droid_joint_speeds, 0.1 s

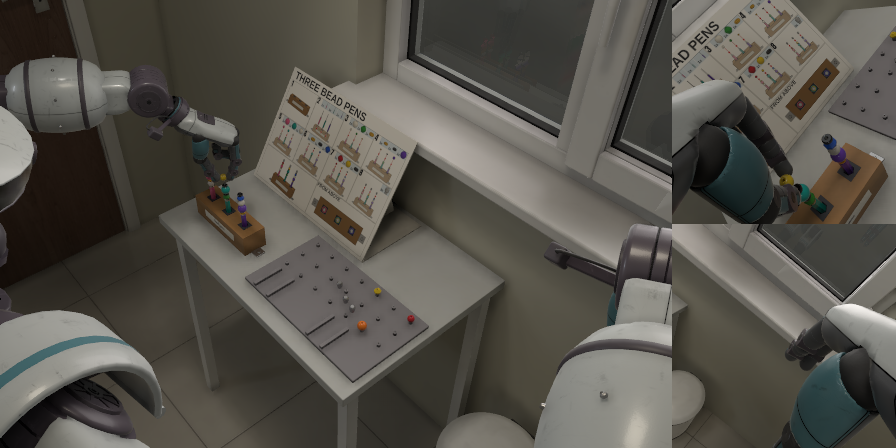R joints 63 103 -20 109 95 -64 16, 594 -582 1175, -1 0 -100, 100 0 -1, 119, tips 21 -14 152, 30 130 154, 6 130 155. L joints 99 67 -80 102 82 -45 -1, 753 324 885, 3 -2 -100, -81 59 -4, 2, tips 22 -42 153, 24 -72 155, 9 -56 79. Torso joints 418. Base. Camera -16 -640 1823, 57 47 -67, 64 -77 0

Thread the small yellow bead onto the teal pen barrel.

[0.00, 0.00, 0.00, 0.00, 0.00, 0.00, 0.00, 0.00, 0.000, 0.000, 0.000, 0.000, 0.000, 0.000, 0.000, 0.000, 0.000, -0.01, 0.00, 0.00, 0.00, -0.01, 0.01, 0.00, 1.00, 0.000, 0.000, 0.000, 0.000, 0.000, 0.000, 0.000, 0.000, 0.000, 0.000, 0.000, 0.000, 0.00]
